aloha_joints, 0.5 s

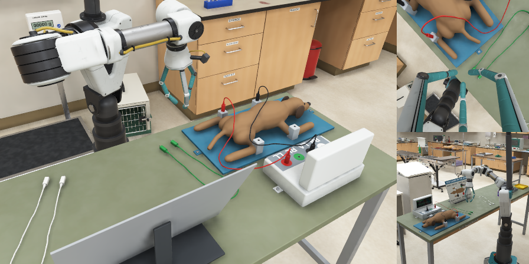R joints 121 38 -97 111 -65 82 -12, 420 -20 167, -2 17 -99, -10 -98 -16, 32, tips 0 -22 200, 19 11 199, -19 11 199. Torso joints 266. Base. Camera 987 -773 728, -45 67 -59, 82 57 3
[2.109, 0.663, -1.690, 1.942, -1.139, 1.438, -0.212, 0.18, 0.000, -0.022, 0.200, 0.019, 0.011, 0.199, -0.019, 0.011, 0.199, 0.266, 0.000, 0.000, 0.000]

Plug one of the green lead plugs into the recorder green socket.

[1.863, 0.640, -1.829, 1.693, -0.993, 1.552, -0.344, 0.18, 0.000, -0.023, 0.199, 0.019, 0.011, 0.199, -0.019, 0.011, 0.199, 0.267, 0.000, 0.000, 0.000]
